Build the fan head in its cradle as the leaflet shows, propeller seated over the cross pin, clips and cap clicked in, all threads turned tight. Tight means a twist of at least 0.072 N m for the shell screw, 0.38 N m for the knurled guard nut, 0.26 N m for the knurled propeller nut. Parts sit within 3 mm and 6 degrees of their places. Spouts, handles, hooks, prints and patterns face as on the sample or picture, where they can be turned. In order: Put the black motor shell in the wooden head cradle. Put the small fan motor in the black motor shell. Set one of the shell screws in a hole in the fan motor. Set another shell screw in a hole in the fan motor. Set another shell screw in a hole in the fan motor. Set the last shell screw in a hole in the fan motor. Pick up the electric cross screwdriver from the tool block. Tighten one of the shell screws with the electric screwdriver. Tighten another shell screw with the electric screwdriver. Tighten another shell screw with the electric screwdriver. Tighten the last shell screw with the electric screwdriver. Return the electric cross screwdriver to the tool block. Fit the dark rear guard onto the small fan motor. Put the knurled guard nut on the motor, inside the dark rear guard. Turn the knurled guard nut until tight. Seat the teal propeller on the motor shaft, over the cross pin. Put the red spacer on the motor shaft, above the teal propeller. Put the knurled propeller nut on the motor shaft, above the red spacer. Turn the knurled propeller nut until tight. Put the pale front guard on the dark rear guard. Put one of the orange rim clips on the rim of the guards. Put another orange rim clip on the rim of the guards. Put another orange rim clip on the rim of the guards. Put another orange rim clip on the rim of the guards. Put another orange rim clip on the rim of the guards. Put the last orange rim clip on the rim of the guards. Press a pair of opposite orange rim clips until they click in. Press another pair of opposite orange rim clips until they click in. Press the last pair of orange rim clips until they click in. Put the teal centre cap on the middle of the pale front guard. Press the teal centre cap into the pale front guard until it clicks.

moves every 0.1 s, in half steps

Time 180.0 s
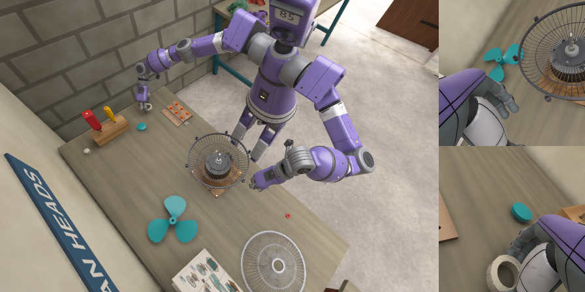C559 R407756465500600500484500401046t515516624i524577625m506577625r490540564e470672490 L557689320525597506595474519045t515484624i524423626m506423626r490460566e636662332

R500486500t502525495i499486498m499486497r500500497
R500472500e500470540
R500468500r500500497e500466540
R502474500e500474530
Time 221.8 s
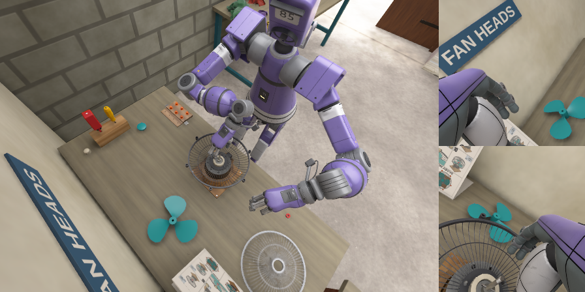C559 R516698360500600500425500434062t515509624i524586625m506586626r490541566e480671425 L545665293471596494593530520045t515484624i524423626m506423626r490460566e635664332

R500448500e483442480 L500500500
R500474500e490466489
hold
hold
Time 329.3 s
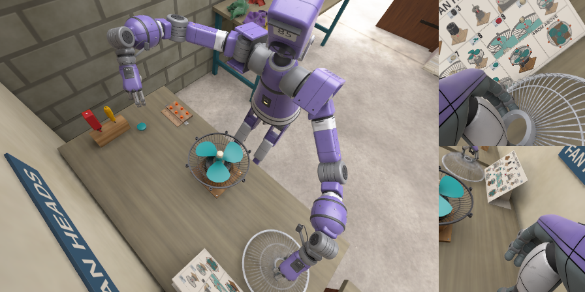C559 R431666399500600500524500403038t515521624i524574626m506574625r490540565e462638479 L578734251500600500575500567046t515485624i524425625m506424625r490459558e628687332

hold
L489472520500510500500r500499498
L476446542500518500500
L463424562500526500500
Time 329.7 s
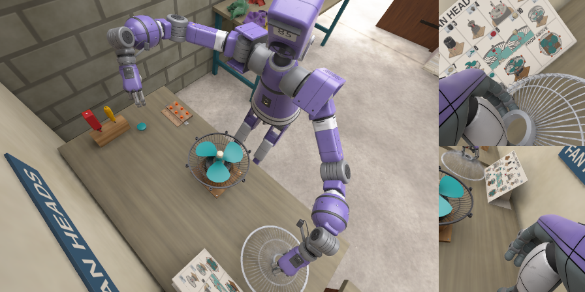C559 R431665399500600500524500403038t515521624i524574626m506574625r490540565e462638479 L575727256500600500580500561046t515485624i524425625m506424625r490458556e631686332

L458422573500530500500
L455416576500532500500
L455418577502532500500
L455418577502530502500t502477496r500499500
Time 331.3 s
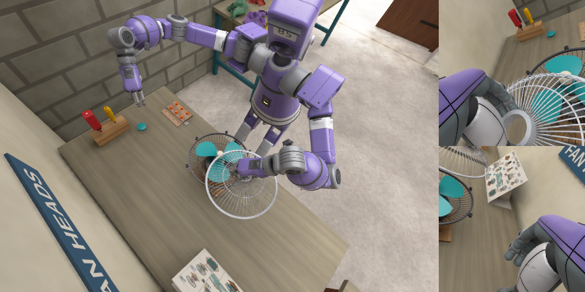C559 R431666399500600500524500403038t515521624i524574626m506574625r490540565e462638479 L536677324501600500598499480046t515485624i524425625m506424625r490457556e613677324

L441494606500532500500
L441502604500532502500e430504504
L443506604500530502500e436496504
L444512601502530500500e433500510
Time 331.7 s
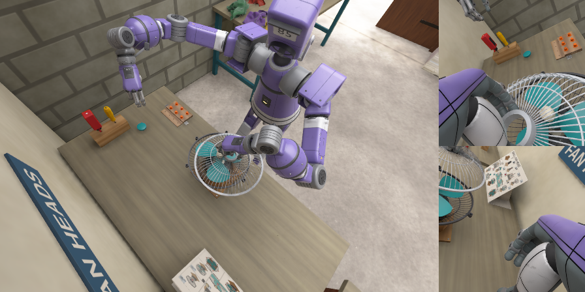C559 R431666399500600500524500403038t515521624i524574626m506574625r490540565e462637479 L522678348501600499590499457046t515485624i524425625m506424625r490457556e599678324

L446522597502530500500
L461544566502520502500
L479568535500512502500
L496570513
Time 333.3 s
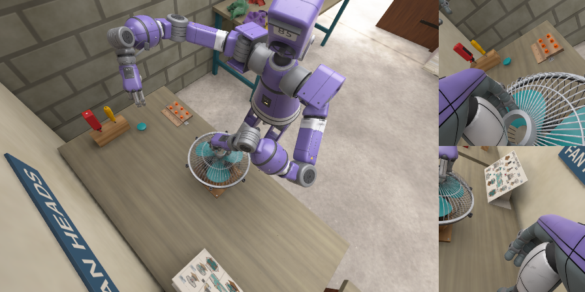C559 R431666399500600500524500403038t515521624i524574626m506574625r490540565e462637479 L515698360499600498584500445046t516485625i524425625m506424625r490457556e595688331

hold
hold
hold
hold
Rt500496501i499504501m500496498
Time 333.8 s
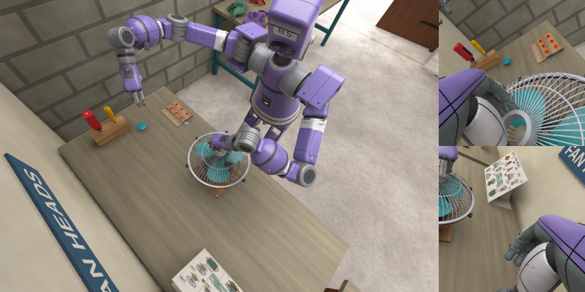C559 R431666399500600500524500403038t515520624i524574626m506573625r490540565e462637479 L515698360499600498584500445046t515485624i524425625m506424625r490457556e595688331

Rt500487502i497515502m499483488
Rt500476500i495525500m499471468
Rt501473498i495526497m500476459
Rt501480497i494517496m501488465
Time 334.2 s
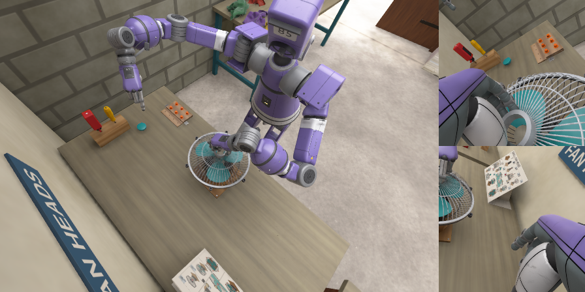C559 R431666399500600500524500403064t515494625i519601625m506544587r490540565e462637479 L515698360499600498584500445046t515485624i524425625m506424625r490457556e595688331

Rm501497484
Rm500499494
Rm500501496
hold
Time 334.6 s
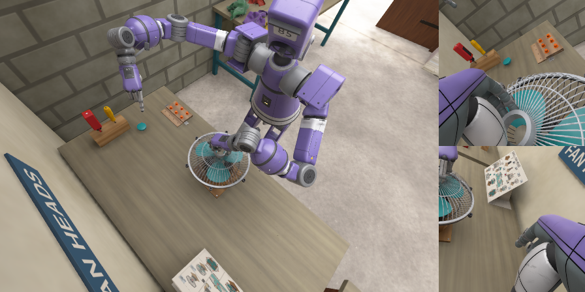C559 R431666399500600500524500403071t515488623i515606624m506543575r490540565e462637479 L515698360499600498584500445046t515485624i524425625m506424625r490457556e595688331

Rm500501498
hold
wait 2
R504526512500486500500t500509502i500490502 Lt500487498i499506499m500506498
R509552523500470500500t500515502i500484502 Lt500499500i500501500m500501500
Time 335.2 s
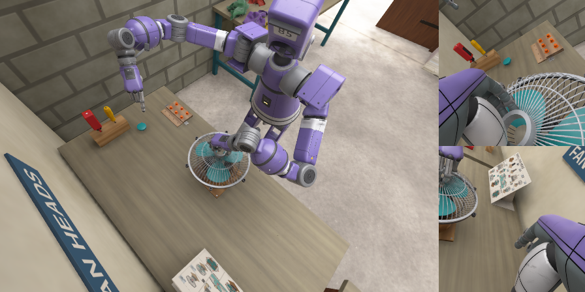C559 R432669400500600500530500405065t516492624i515600625m506544574r490540565e462638480 L515698360499600498584500445046t515486624i524425625m506424625r490457556e595688331

R512568528500462500500t500515501i500484501 Lt500501500i500499500m500499500
R512568528500460500500t500511500i500489500 Lt500501500i500498500m500498500
R512570528500460500500t500509499i500489500 Lt500501500i500498500m500498500
R512572528500460500500t500511500i500488500e498518498 Lt500502500i500497500m500497500
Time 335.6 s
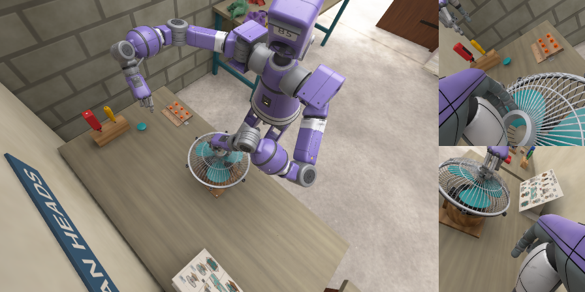C559 R434683406500600499556500417040t516508624i515583626m506544574r490540565e462644481 L515698360499600498584500445051t515488624i524422625m506422625r490457556e595688331

R514572528502460500500t500511500i500489500 Lt500507500i500492500m500492500r500501503
R517568530502460500500t500511500i500488500 L500496500t500505500i500492500r500503506
R519568532500460500500t500509500i500489500 L500472500t500503500r500503507
R519566534500460500500t500509500i500494500 L503446495500498500500r500501506
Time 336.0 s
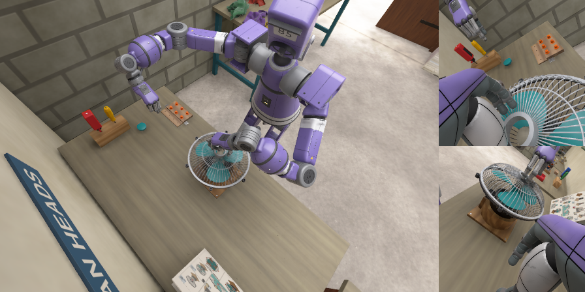C559 R438697412500600500577500436020t515521625i515568626m506544574r490540565e462648481 L515694360499600498584500445064t515493624i524414625m506414625r490460562e594687330

R519564534500460500500t500502499i500495499 L518442469500484502500r500500504
R521564535502460500500t501513497i502484496m500500498r500501499 L534450440503470504500m501499500r500500503
R526562537500460500500t499503500i499499500m500499500r500500501 L547460420503460504500
R528558538500460500500t500508498i501493498m500500499r500501500 L548464418503460504500
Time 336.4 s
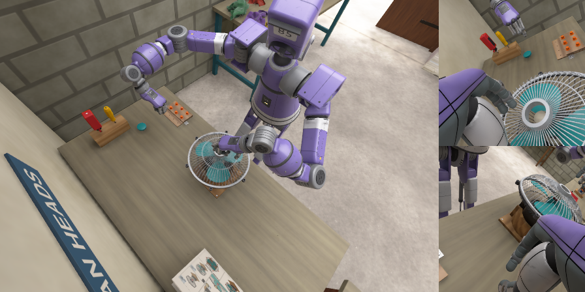C559 R442708419500600500590500457006t516530623i516558624m506544573r490540565e463652482 L521685350497600499592502461064t515493624i524414625m506414625r490460566e600682326

R526558541500460500500t499498501i498508501m500500501r500500501e503510508 L548468418502460502500
R526558541502460500500i499505501e503508508 L547468420502460502500
R529556542502460500500m500500501 L546468418501460504500
R531554544502462500500 L546472418501460504500
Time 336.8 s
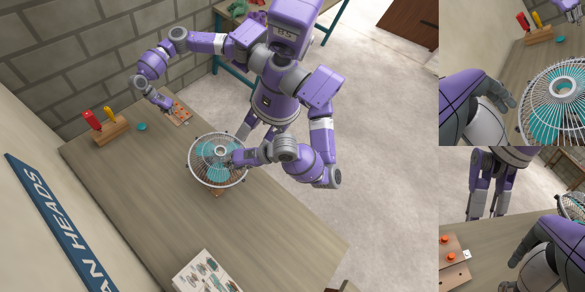C559 R448722428500600500599500488012t515528624i515565625m506544574r490540566e463655484 L532678331495600499600505492064t515493624i524414625m507413625r490460566e613678324

R531552544500460500500 L550472416501458504500
R531554544500460500500 L550474416500460502500
R531554544500460500500 L548476416498460502500
R531554544500462500500 L548478416499460504500
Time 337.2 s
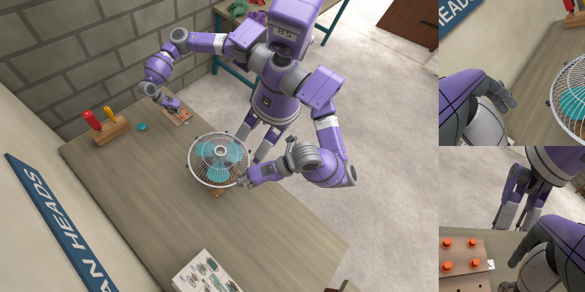C559 R454733437500600500599500516012t515528624i515566625m506544574r490540566e465658487 L542672314493600498598507521064t515493624i524414625m507413625r490460566e625673324

R531554542500462500500 L548480418499460504500
R531556542500462500500 L550482418499460504500
R525554535500468500500 L544494427498464502500
R523550529500476500500 L534504440498470502500e522498509
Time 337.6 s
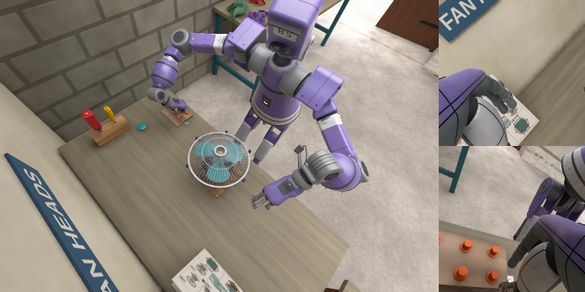C559 R460744445500600500592500539012t515528624i515566625m506544574r490540566e466661489 L551670298491599495588510546064t515493624i524414625m507413625r490460566e634669325

R513532516500488500500 L519504465500482502500
L508502487500492500500
L502502498
hold
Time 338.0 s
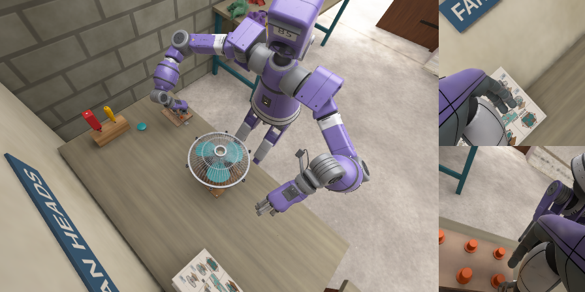C559 R461747447500600500591500542012t515528624i515566625m506544574r490540566e466662489 L553670295491599495585511551064t515493624i524414625m507413625r490460566e635669326

R500502500
R500514500
R500526502
R500530502
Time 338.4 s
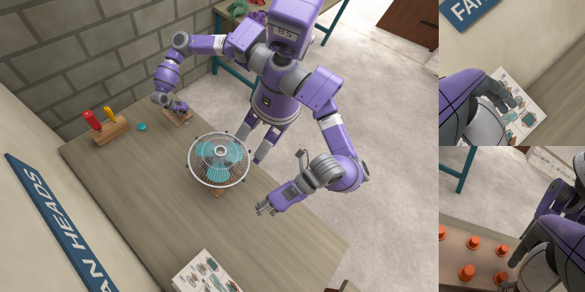C559 R461750447500600500591500542012t515528624i515566625m506544574r490540566e466663488 L553670295491599495586511551064t515493624i524414625m507413625r490460566e635669326

R500524502
R500514500
Re497496492
hold
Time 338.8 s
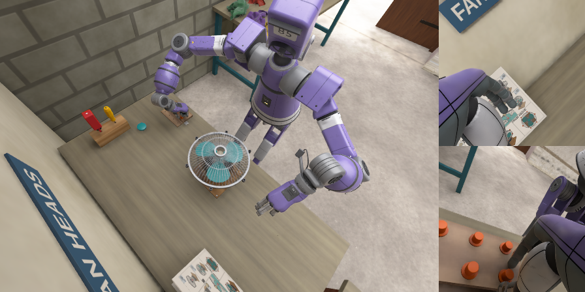C559 R462753447500600500591500542012t515528624i515565625m506544574r490540566e466664487 L553670295491599495586511551064t515493624i524414625m507413625r490460566e635669326

Rt500503500i500498500
Rt500505500i500496500
R500500500i500495500
Rt500504500i500495500
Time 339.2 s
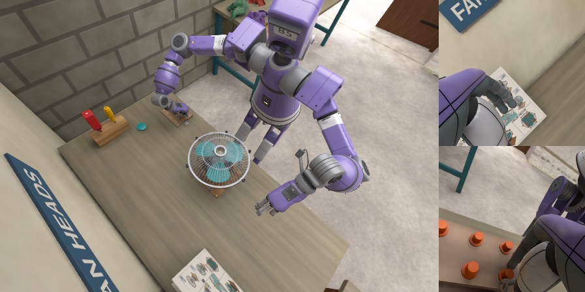C559 R461753447500600500591500542005t515532624i515562625m506544574r490540566e466664486 L553670295491599495586511551064t515493624i524414625m507413625r490460566e635669326

Rt500503500i501495500
Rt500503500i501495500
Rt500499500i501494500
Rt500503499i500496499
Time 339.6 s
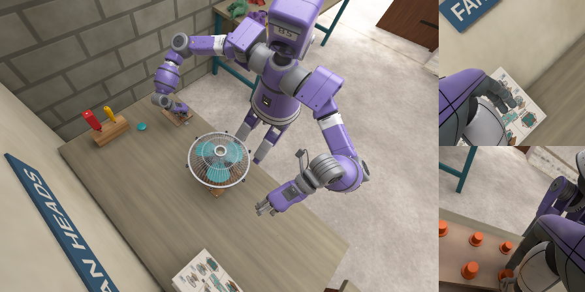C559 R462752447500600500591500542004t515532625i516558626m506544574r490540566e466663486 L553670295491599495586511551064t515493624i524414625m507413625r490460566e635669326

Rt501508498i501492497m500500497r500500497
Rt501511497
R500498500t501511497i501492497m500500497r500500497
R500482500m500500497r500500497
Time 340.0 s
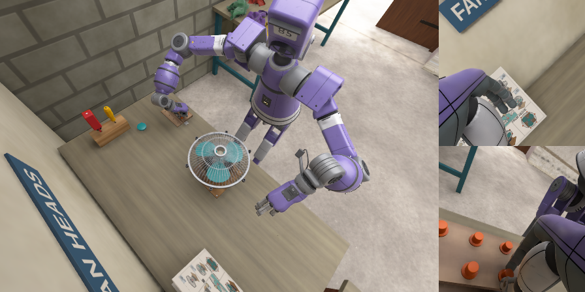C559 R461752447500600500591500542002t515534624i516558626m506544571r490540563e466663486 L553670295491599495586511551064t515493624i524414625m507413625r490460566e635669326

R500468500m500500497
R500474500m500500497r500500497
hold
Rm500500497r500501497
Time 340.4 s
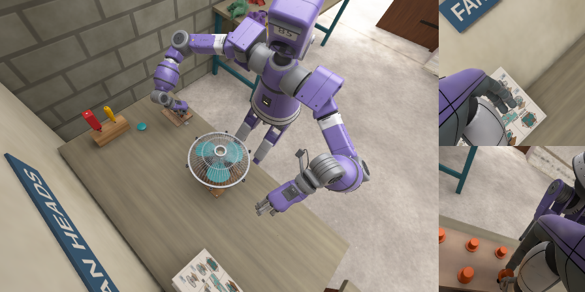C559 R461748447500600500591500542002t515534624i516558626m506544568r490541560e466662488 L553670295491599495586511551064t515493624i524414625m507413625r490460566e635669326

hold
R499496496
R502480471500504500500m500500497r500501498
R506462443500510500500
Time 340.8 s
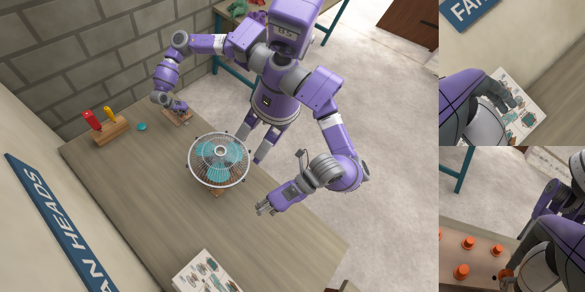C559 R462746443500600499591500540002t515534624i516558626m506544565r490542557e466661487 L553670295491599495586511551064t515493624i524414625m507413625r490460566e635669326

R508446418502516500500
R508440406500518500500m500501498r500501499
R508438404500520500500
R510440403500520500500
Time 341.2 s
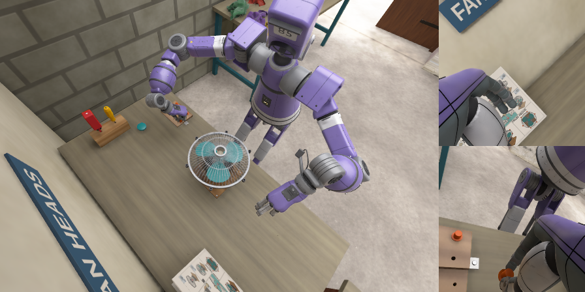C559 R463733425500600500596500528003t515534624i516558626m506545563r490543556e464661479 L553670295491599495586511551064t515493624i524414625m507413625r490460566e635669326

R510438402500520500500e487488439
R510440402500520500500e489484437
R510440402500520500500
R512440401500520500500
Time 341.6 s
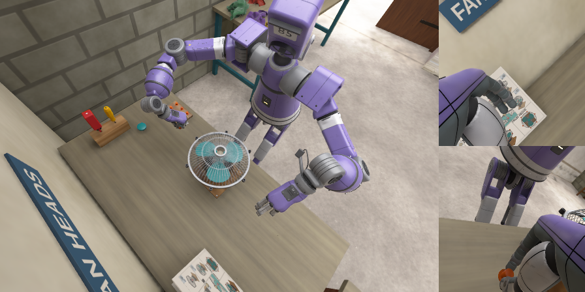C559 R465723407500600501599500516003t515534624i516558626m506545562r490543556e461658466 L553670295491599495586511551064t515493624i524414625m507413625r490460566e635669326

R512440401500518500500
R512442401500518498500
R513442399498520498500
R516444401498520500500e507476426
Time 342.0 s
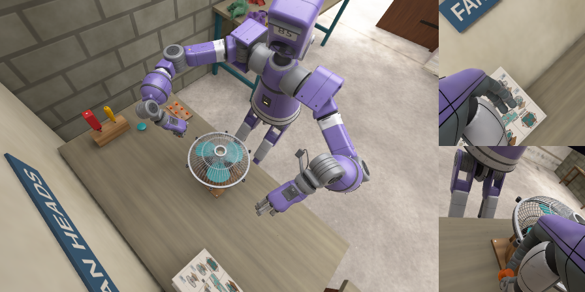C559 R468711387501600501600499503003t515534624i516558626m506545562r490543556e462656451 L553670295491599495586511551064t515493624i524414625m507413625r490460566e635669326

R519446400498520502500e513472423
R524450401500520500500e518474420
R529450399500520500500
R533458398500518500500
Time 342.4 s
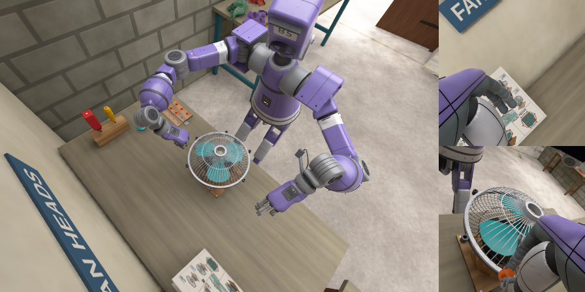C559 R473699364501600501599499487003t515534624i516558626m506545562r490543556e465650435 L553671295491599495586510551064t515493624i524414625m507413625r490460566e635669326

R539462397498518500500
R548470400498520500500
R559480404498520500500e542484429
R567492409500520500500e545488435
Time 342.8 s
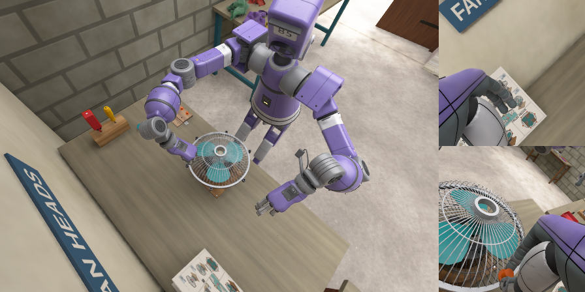C559 R483693344501600501597499474003t515534624i516558626m506545562r490543556e474647418 L553670295491599495586511551064t515493624i524414625m507413625r490460566e635669326

R576508416500520500500e542500443
R583520421498520500500e541510449
R582534427498520500500e542516455
R575544434498518500500
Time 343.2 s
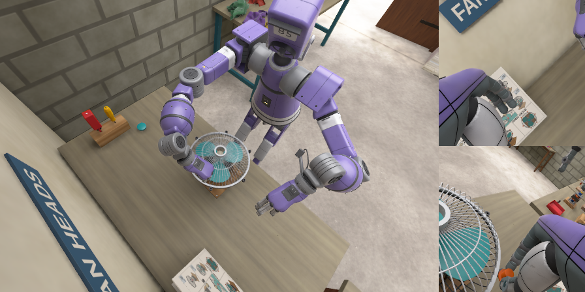C559 R500698328501600501592499461003t515534624i516558626m506545562r490543556e483648407 L553670295491599494586511551064t515493624i524414625m507413625r490460566e635669326

R555558451500516500500
R534558471498514500500
R512538488
R502514498
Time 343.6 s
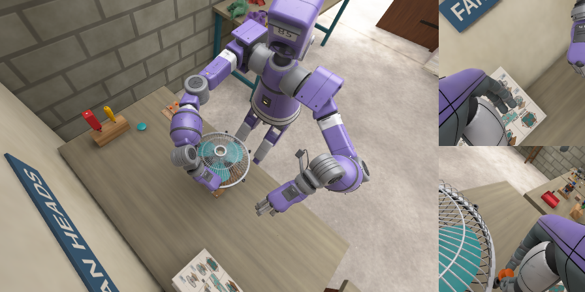C559 R506707322501600500589499454003t515534624i516558626m506545562r490543556e488654403 L553670295491599495586511551064t515493624i524414625m507413625r490460566e635669326

hold
Rt502509497
R500502500
R500508500
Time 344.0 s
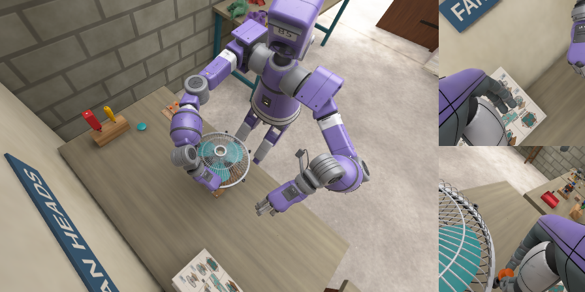C559 R506707322501600500589499454003t516534624i516558626m506545562r490543556e488654403 L553670295491599495586511551064t515493624i524414625m507413625r490460566e635669326

R500514502
R500514502500500498500
R500512500
R500512498
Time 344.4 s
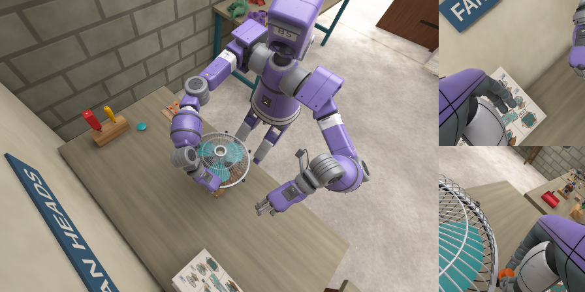C559 R506710322502600500589498454003t516534624i516558626m506545562r490543556e488656403 L553670295491599495586511551064t515493624i524414625m507413625r490460566e635669326

R500514500
hold
hold
hold
Rt501507499i501493498
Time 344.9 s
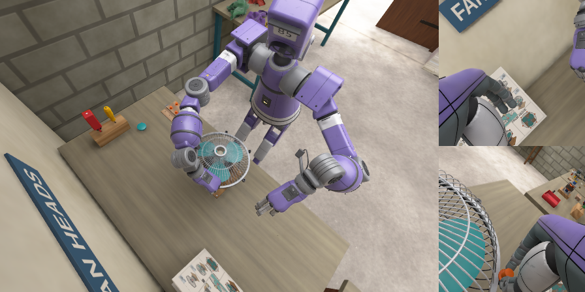C559 R506711322502600500589498454003t516534624i516558626m506545562r490543556e489657403 L553670295491599495586511551064t515493624i524414625m507413625r490460566e635669326

R500500500t500502499i500498499
Rt500499500i500501500
Ri500501500
Rt500498500i500502500
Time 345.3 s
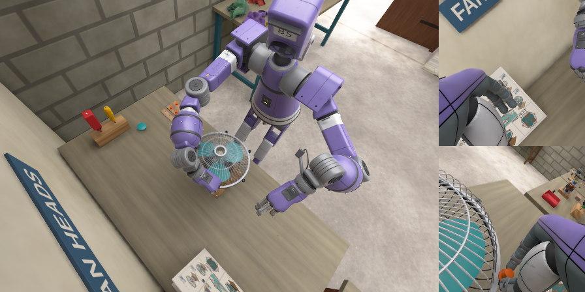C559 R506711322502600500589498454005t515533624i516560626m506545562r490543556e489657403 L553670295491599495586511551064t515493624i524414625m507413625r490460566e635669326

Rt500498500i499502500
Rt500497500i499503500
Ri499504500m500499503r500499503
Rt500499500m500499504r500499505
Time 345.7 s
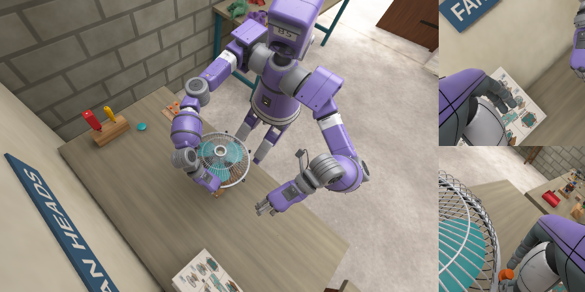C559 R506711322502600500589498454009t515530624i515563626m506545563r490543556e489657403 L553670295491599495586511551064t515493624i524414625m507413625r490460566e635669326

Rm500499508r500499505
R500496500t500498500i500502499m500500505r500499506
R500470500m500500503r500499505
R496442503i500501500m500500502r500499504
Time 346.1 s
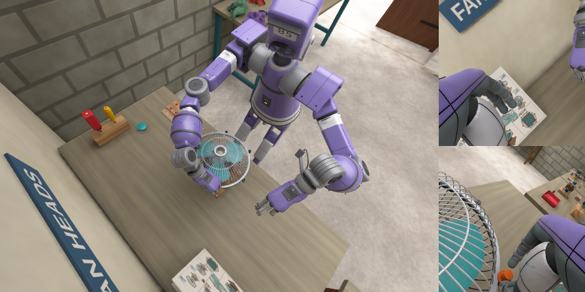C559 R506709322502600500589498454011t515529624i515566625m507544570r490541564e488656403 L553670295491599495586511551064t515493624i524414625m507413625r490460566e635669326

R484420515m500500502e474452516
R468414531m500500502r500499501
R445432551m500500502
R429462567502498500500m500500502
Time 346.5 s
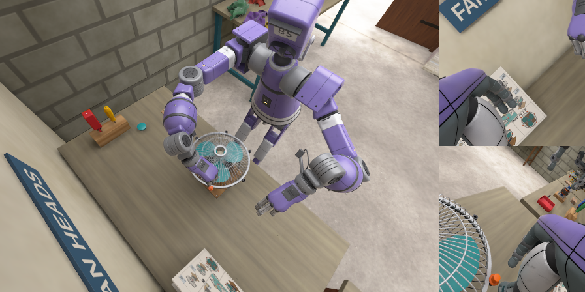C559 R500694328502600499589498454012t515528624i515567626m507544572r490540566e481647409 L553670295491599495586511551064t515493624i524414625m507413625r490460566e635669326

R420492573502490500500
R418510575500480500500m500500502e463504548
R420524575500472500500e473508538
R424530576502470500500e479512534
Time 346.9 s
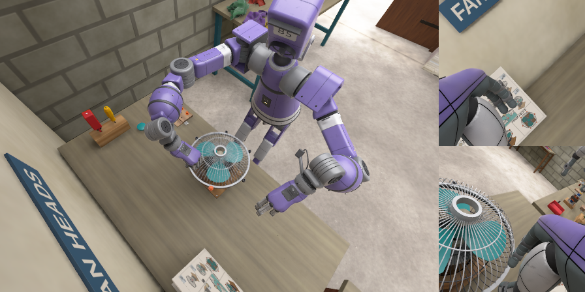C559 R484694343501600499594498465012t515528624i515567626m507544574r490540566e473648420 L553670295491599495586511551064t515493624i524414625m507413625r490460566e635669326

R431534581502470500500e481516535
R438538584502470502500e478516542
R445536589500468502500e477514548
R454542596502468500500e476518554
